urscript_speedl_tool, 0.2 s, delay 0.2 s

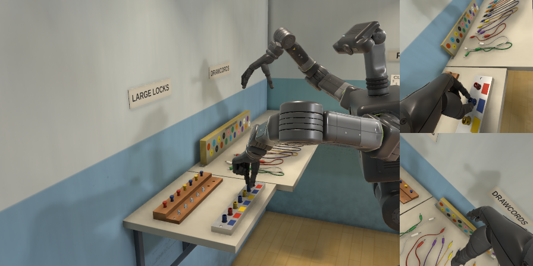R 237 258 1585, 0 100 0, -96 0 28, 96, tips 15 -12 123, 21 106 124, 4 106 125, -13 107 122, -28 104 102. L 150 531 1203, -3 100 1, 37 2 -93, 3, tips 15 -32 125, 16 -58 126, 6 -43 71, -10 -40 64, -22 -40 57. Base. Camera 583, -1 28 96, 100 4 0

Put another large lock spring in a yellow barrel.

speedl(in_tool([0.000, 0.000, 0.000, 0.00, 0.00, 0.00]), a=5) # right
rq_move(0) # right
set_thumb([0.000, 0.000, 0.000]) # right
set_index([0.000, 0.000, 0.000]) # right
set_middle([0.000, 0.000, 0.000]) # right
set_ring([0.000, 0.000, 0.000]) # right
set_little([0.000, 0.000, 0.000]) # right
speedl(in_tool([-0.056, -0.034, -0.018, 0.00, 0.00, 0.00]), a=5) # left
rq_move(241) # left
set_thumb([0.000, 0.000, 0.000]) # left
set_index([0.000, 0.000, 0.000]) # left
set_middle([0.000, 0.000, 0.006]) # left
set_ring([0.000, 0.000, 0.007]) # left
set_little([-0.001, 0.000, 0.005]) # left
set_base([0.000, 0.000, 0.00])
